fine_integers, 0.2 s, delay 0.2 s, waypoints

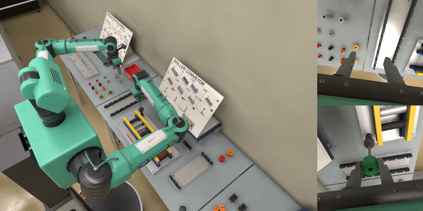R 524 195 185, 0 19 -98, -100 1 0, 33. L 520 460 229, 1 -1 -100, -1 -100 1, 60. Base. Camera 79 -618 1217, 37 52 -77, 80 -60 -1
52367,19464,18498,-21093,21323,2057,3273,51967,46018,22895,31362,-153,212,5990,0,0,0

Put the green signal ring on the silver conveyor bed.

52367,19464,17098,-21068,21307,2086,2282,51955,45949,22852,31382,-268,137,5989,18,9,-9
